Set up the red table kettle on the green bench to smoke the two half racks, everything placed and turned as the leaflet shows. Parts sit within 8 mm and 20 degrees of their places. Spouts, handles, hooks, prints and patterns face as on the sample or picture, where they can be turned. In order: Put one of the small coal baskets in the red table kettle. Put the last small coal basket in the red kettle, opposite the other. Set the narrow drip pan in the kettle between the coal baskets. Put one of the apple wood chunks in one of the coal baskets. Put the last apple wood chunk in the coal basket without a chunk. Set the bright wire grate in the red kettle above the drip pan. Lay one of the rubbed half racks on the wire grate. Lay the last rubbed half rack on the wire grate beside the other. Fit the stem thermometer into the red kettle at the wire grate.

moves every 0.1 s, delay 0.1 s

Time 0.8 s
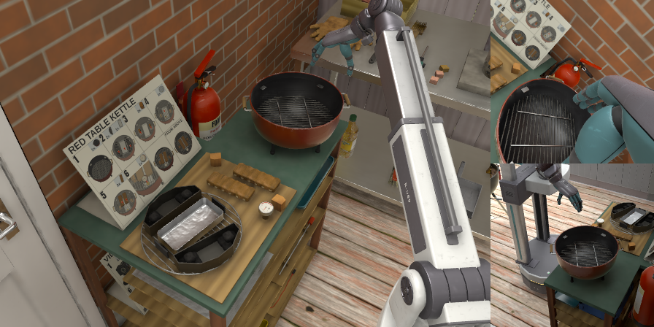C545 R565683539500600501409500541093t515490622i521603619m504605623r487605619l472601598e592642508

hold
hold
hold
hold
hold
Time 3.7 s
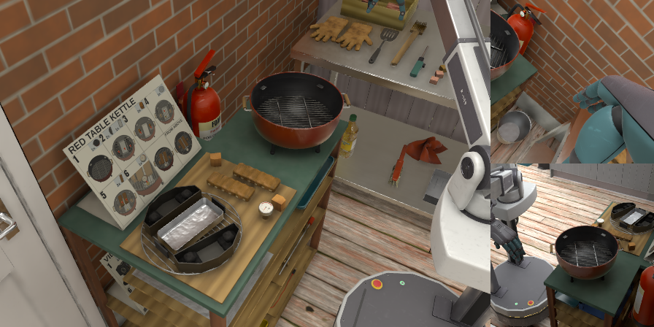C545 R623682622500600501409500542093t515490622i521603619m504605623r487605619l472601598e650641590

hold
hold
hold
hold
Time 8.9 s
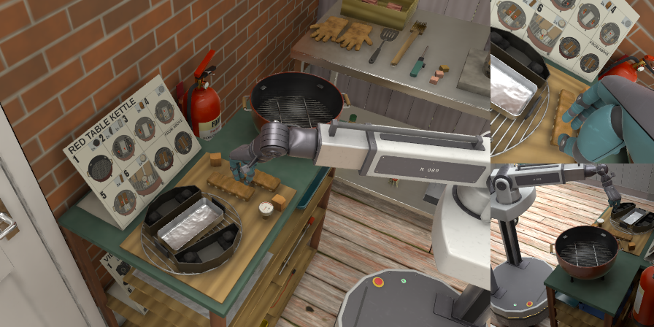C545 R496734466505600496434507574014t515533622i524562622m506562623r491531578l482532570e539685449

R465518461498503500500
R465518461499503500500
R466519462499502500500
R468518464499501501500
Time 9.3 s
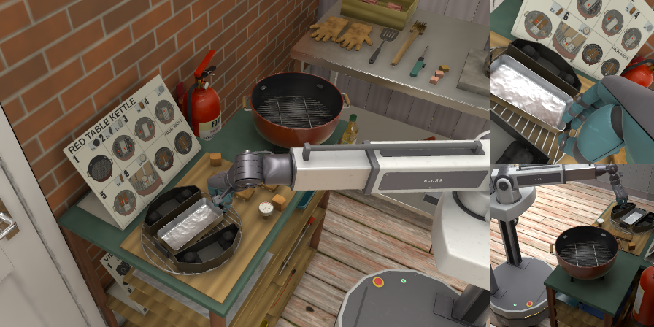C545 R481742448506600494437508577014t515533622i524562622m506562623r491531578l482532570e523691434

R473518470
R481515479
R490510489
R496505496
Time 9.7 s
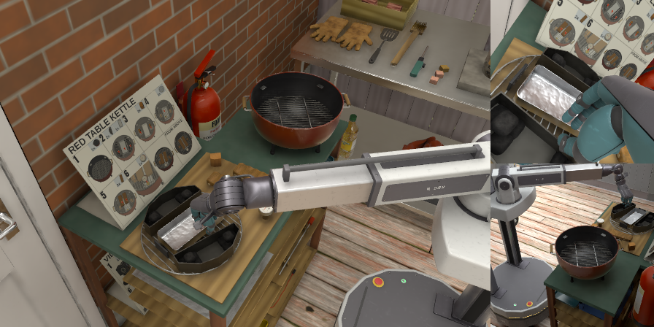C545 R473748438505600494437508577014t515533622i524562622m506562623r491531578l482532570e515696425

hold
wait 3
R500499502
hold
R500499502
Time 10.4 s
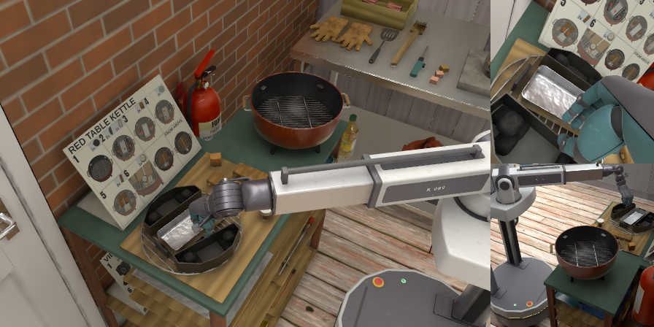C545 R473748437505600494437508577014t515533622i524562622m506562623r491531578l482532570e515696425

hold
hold
R500506501
R499513500500501499500
R499517499
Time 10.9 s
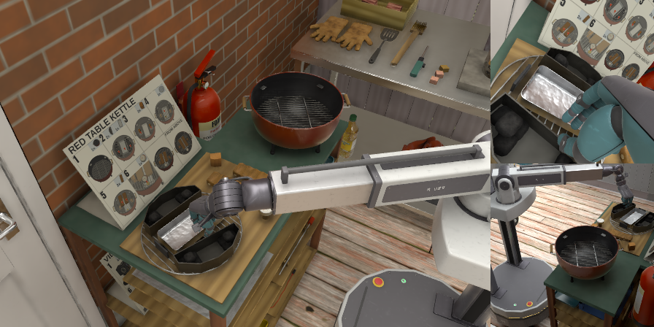C545 R473750438505600494437508577014t515533622i524562622m506562623r491531578l482532570e515699425

R500518500499500500500
R501517501
R500513501
R500510501
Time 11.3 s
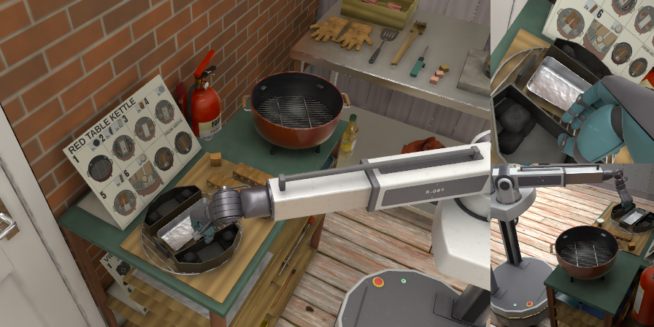C545 R473757437505600493437509577014t515533622i524562622m506562623r491531578l482532570e515704425

R500509501
R500505501
hold
R500500501t500502500i500502501m500498500
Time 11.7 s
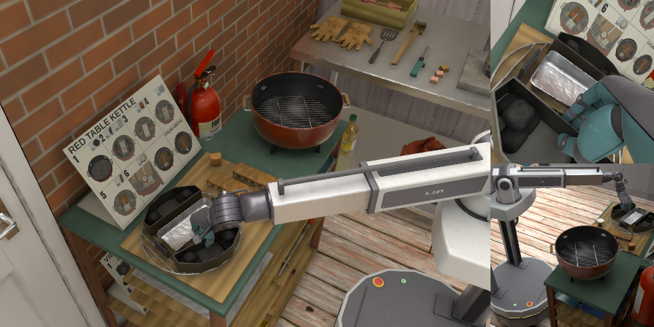C545 R473760437505600493437509578014t515533622i524562622m506562623r491531578l482532570e515706425

Rt500506500i500499501m500494500
Ri500497500
Rt500505500i500495499m500494500
Rt500505500i500495499m500494500
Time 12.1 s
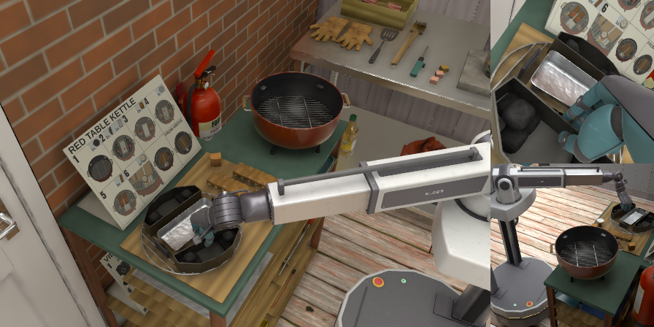C545 R473760437505600493437509578006t515538622i524561623m506557623r491531578l482532570e515707425

Rt500505500
Rt500500499m500500499
Ri500496499
Ri500496499
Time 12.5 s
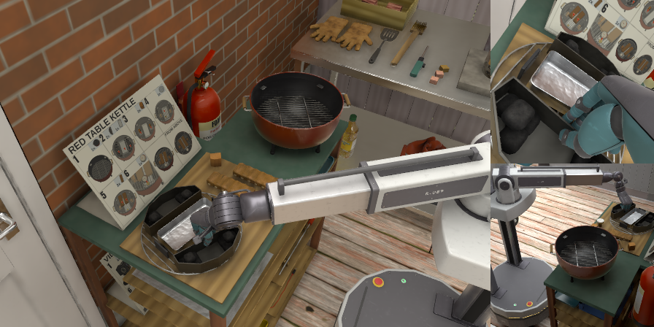C545 R473760437505600493437509577002t515540623i524557622m506555624r491531578l482532570e515707425

Ri500499500m500499500
Rt500506498i499499500m500497499r500500499l501500499
R500499501499500499500t501511496i499497499m500494498r500499496l501500497
R499496502495499496500t502517493i498493498m499492496l502499496
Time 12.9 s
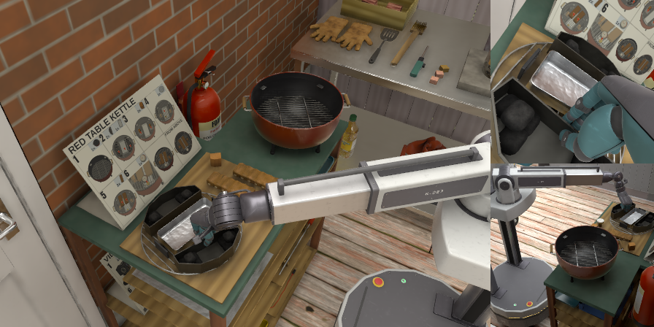C545 R473760437505600493437509577000t515540622i524556621m506555623r491531578l482532570e514706425

R499492503491499493500t502519492i498491497m499490495r500499496l502499496
R498490504487499490500r500499496l502500496
R498488504486498489500r500499496l501499496
R498477503490498492500t502519491r500499496l501499496
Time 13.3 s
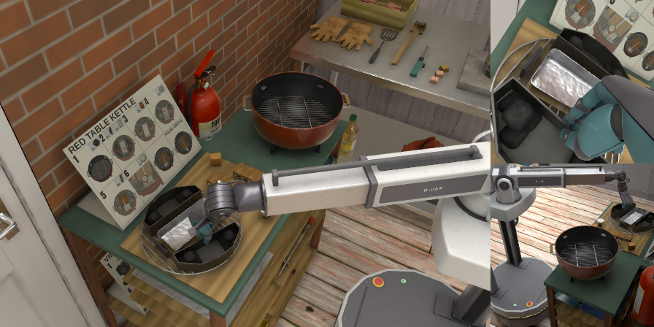C545 R473758437517596479438527574000t516540622i523555621m506553623r492530573l483531564e508700433

R500465503495498496500r500499496l501499496
R503455506498496498500r500499496
R507449512499494499500r500499496l500500498
R513451523499492500500r500499496l500501498
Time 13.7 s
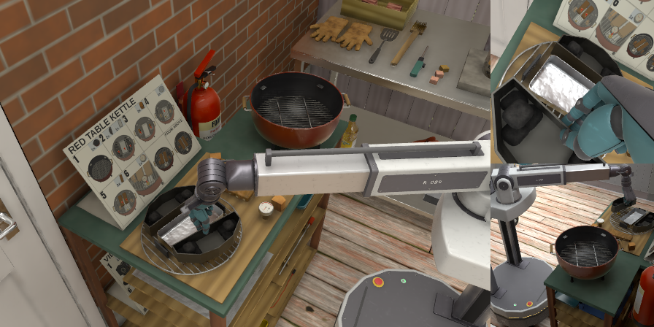C545 R474739440524594475436535568000t516540622i523555621m506553622r492528568l484530559e507684437

R519458531499490500500
R524466538500489499500
R527472542500489499500r500501498l500500499
R528478544500490500500
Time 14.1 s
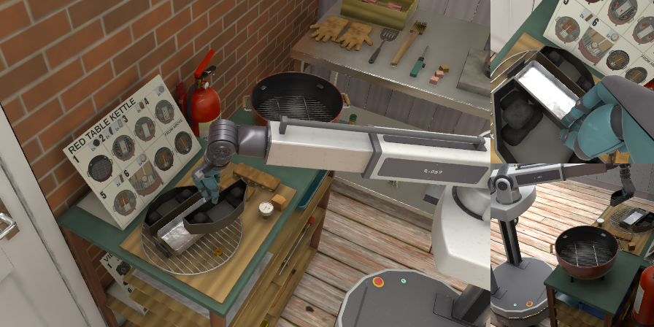C545 R482725453528594478427535559000t516540622i523555621m506553622r492528566l483531557e516672452

R529481546500490500500
R530483547500489499500m499492496r500501498
R530485546500489499500
R531487547500489500500
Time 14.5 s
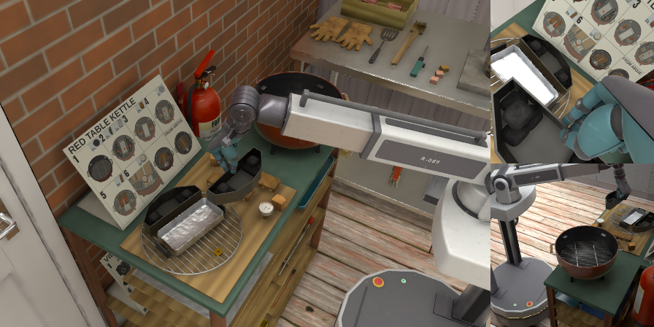C545 R494718472531594483419535547000t516540622i523555621m506553622r492529565l483531556e528666470

R531488547500490500500
R531490547500490499500
R532490548500489499500
R532492547500489499500t501520490i499493497
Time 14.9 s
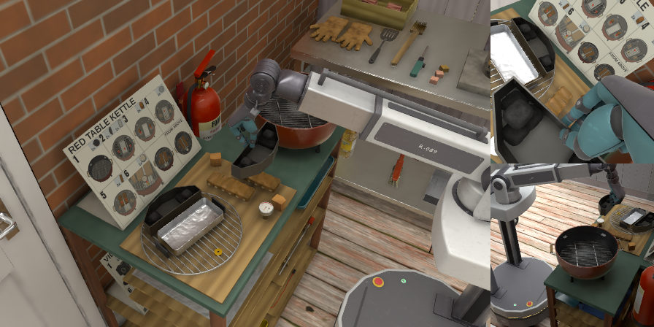C545 R507713492533594488413535533000t516540622i523555621m505553622r492529564l483531556e540663488

R533493547500490499500
R532495547500490499500
R532496547500489500500
R533498547500489500500
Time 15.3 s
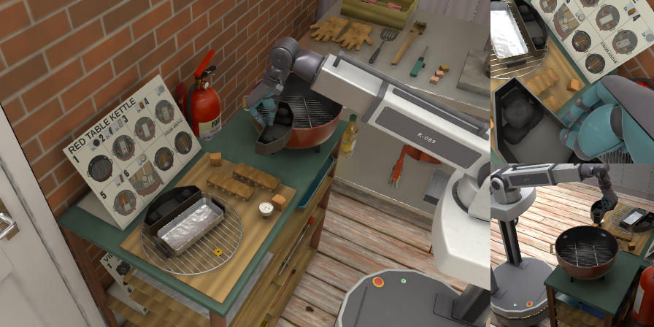C545 R522711515534594494408535517000t515541622i524555621m505553622r492529564l483531556e552661506

R533499547500489499500
R532502546500490499500
R532504546500490499500
R532507545500490499500
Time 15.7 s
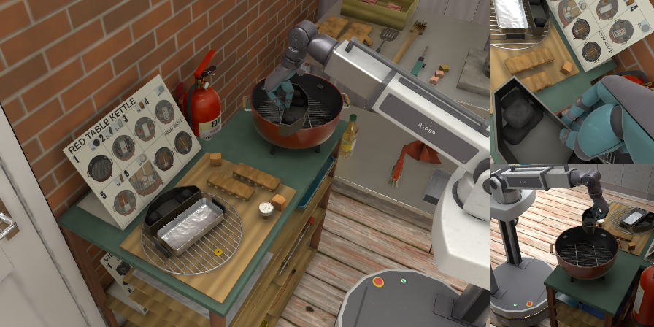C545 R534712533535594498406535505000t516541622i524555621m505553622r492529564l483531556e563662524

R533511545500489499500
R531518543501489499500t500519491i498492498
R529524540501491499500
R523531533500493500500
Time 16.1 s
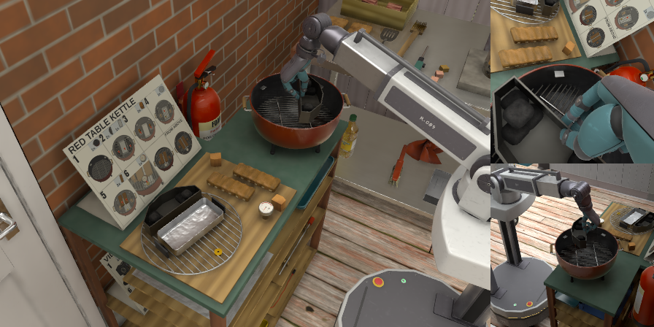C545 R549719554535593505407536489000t515541622i523555621m505553622r492529564l483531556e572668541

R518536525500495500500
R510532514
R504523506
R500511501
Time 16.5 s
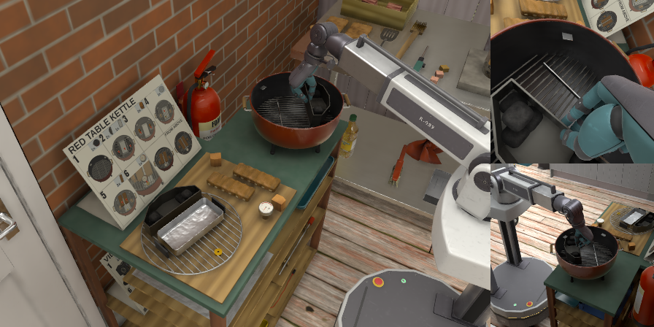C545 R554732561535594506408535484000t515540622i523554621m505553622r492529564l483531556e577679548

R499503500
hold
hold
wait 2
R499499499
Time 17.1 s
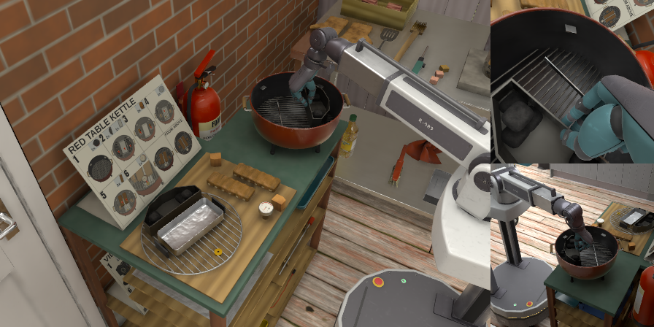C545 R554734561535594506408535485000t515540622i523554621m505553622r492529564l483531556e577680547

hold
hold
hold
R505503500499500498500
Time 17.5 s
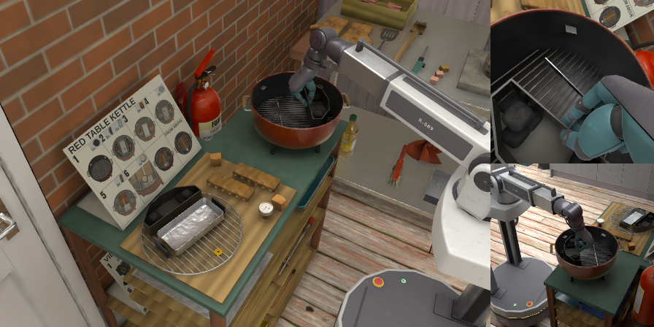C545 R554734561535593506408536485000t515540622i523554621m505554622r492529564l483531556e576680547

R509507500499501496500
R511510500499501496500
R509512500498501496500
R505512500
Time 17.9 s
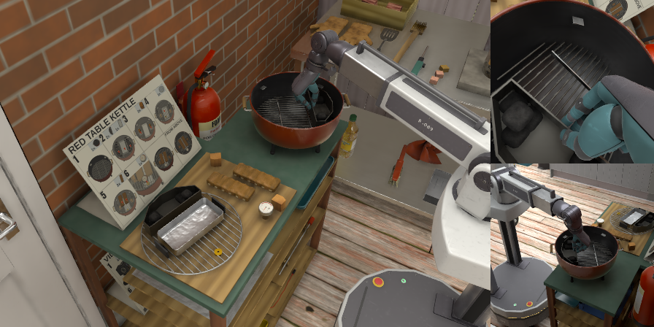C545 R558739561540592503410540485000t515540622i523554621m505554622r492529564l483531556e578684548

R501511500
R499509500
R499507500
R499504500
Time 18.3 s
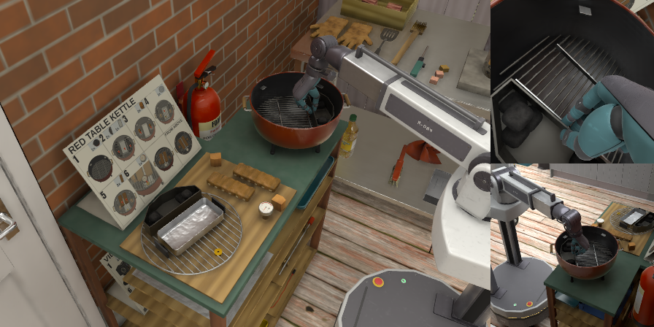C545 R559742561540591503410540485000t515540622i523554621m505554623r492529564l483531556e578687548

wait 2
R499500501t500515493i499495498m500494497
Rt500505498i500498499m500498499
R500500500t500499500i500501500m500501500r500499500
Rr500500501
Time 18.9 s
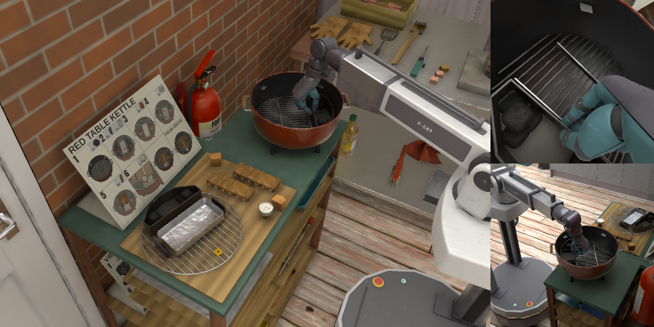C545 R558743561540591503410540485001t515538622i523555621m505554623r492529564l483531556e578688548

Ri500501500m500501500r500501500
Rt500500499i500501500m500501500r500500499
Rt500498499i500503501m500504500r500500499
Rt500494499i500506501m500507500r500500503l500500503
Rr499501506l500500508
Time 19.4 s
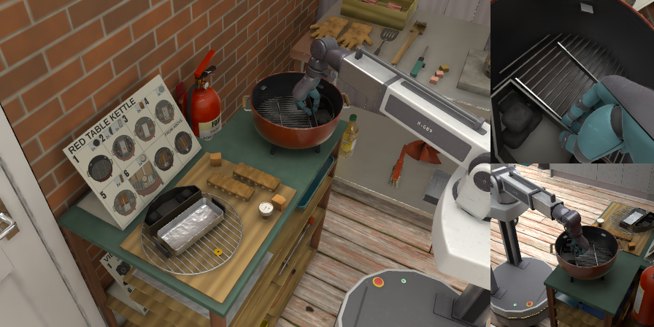C545 R559743561540591503410540485009t515535622i523559622m505559623r493529565l483531557e578688548

Rt500497500m501503500l500500506
Ri501501500l499501509
Rr500501503
Rt500501500r500501503
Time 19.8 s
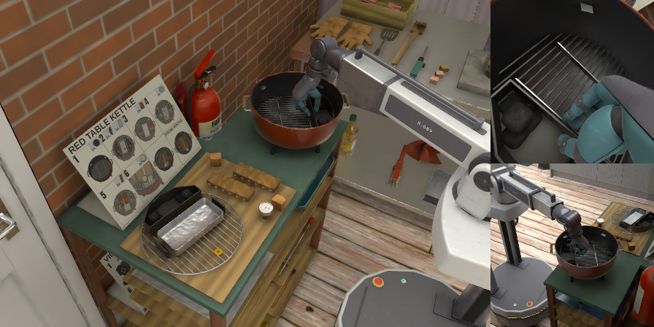C545 R559743561540591503410540485015t515532622i524561623m506562623r492530572l482531566e578688548

Rr500501503
Rr499501503l501501502
R499499501l501501502
R499491501r500500502l501501502
R499481500
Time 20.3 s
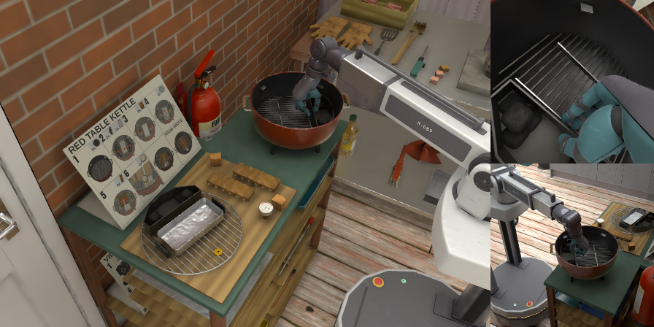C545 R558742561540591503410540485014t515533622i524562623m506562623r491532577l482532570e578686548

R495469496500501501500r500500501
R489461491500503501500
R479461483500505502500
R470468476500507504500
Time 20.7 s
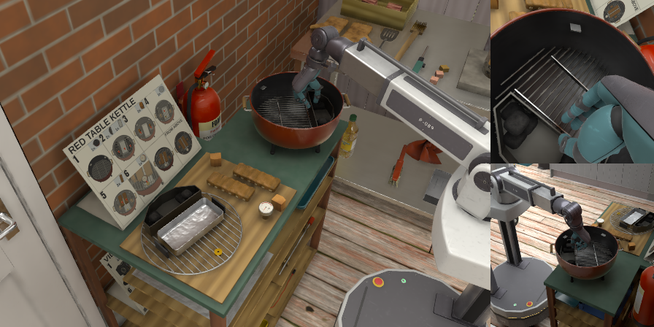C545 R555728558539592503409539488014t515533622i524562623m506562623r491532578l482532570e575674544

R463477470500509505500
R461484468500509505500
R460490467500509505500
R459494467500509506500
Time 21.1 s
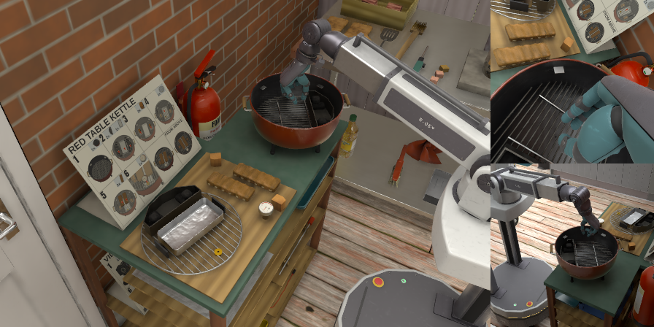C545 R540719545533594498406533499014t515533622i524562623m506562623r491532578l482532570e566668531

R459498466501510506500
R459500466501510506500
R459502466501509506500
R459504466501509506500
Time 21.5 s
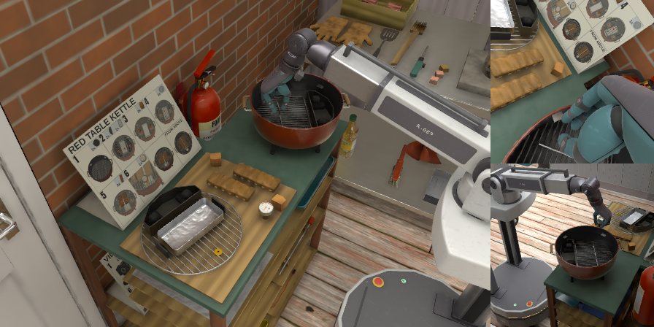C545 R522718529524597495404525514014t515533622i524562623m506562623r491532578l482532570e555668516

R460506467501509505500
R459507466501510505500
R459508466502510506500
R459509466502509506500
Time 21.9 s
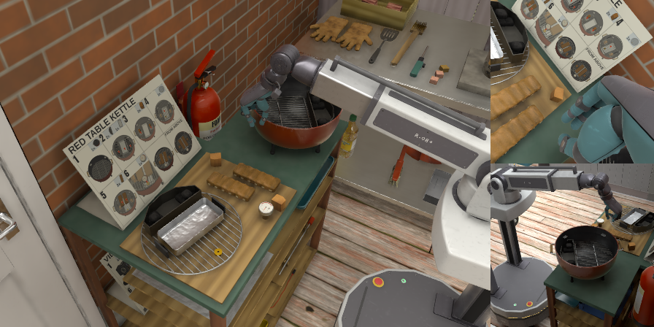C545 R503721512516599494406517529014t515533622i524562623m506562623r491532578l482532570e544672500

R460510466502509505500
R461511467502509505500
R460513466503509505500
R460514467503510505500
